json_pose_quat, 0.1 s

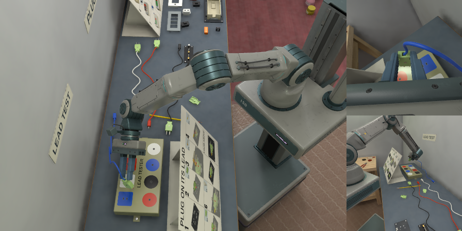R 703 -79 161, 60 65 -47, 50 -76 -42, 20. Base. Camera 844 381 1238, -32 -44 -84, -80 60 -1
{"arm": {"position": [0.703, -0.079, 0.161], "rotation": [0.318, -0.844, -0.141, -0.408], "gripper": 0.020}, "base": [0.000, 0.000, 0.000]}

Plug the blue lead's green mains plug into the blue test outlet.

{"arm": {"position": [0.709, -0.076, 0.149], "rotation": [0.292, -0.829, -0.219, -0.423], "gripper": 0.001}}
